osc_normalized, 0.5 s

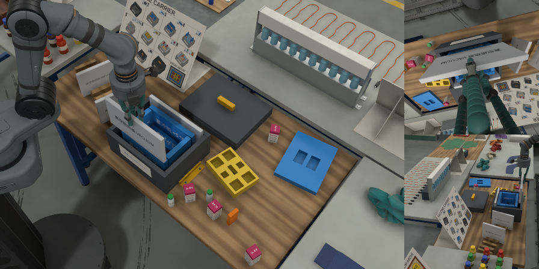R 463 20 290, 0 0 -100, -87 50 0, 24. Base. Camera 376 -831 1345, 21 55 -81, 94 -33 2

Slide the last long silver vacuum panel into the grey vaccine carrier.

[-0.006, -0.001, -0.237, 0.000, 0.000, 0.000, 0.71, 0.000, 0.000, 0.000]
